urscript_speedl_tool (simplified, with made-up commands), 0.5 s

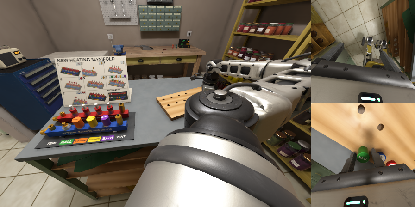R 279 374 491, 0 100 0, 31 0 95, 47. L -359 109 -194, 0 100 0, 47 0 88, 110. Base. Head -62 38. Camera 427, 0 62 78, 100 0 0

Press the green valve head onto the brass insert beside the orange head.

right: speedl(in_tool([0.000, 0.000, -0.015, 0.00, 0.00, 0.00]), a=5)
right: rq_move(195)
left: speedl(in_tool([0.000, 0.000, 0.000, 0.00, 0.00, 0.00]), a=5)
left: rq_move(0)
set_base([0.000, 0.000, 0.000])
set_head([0.00, 0.00])
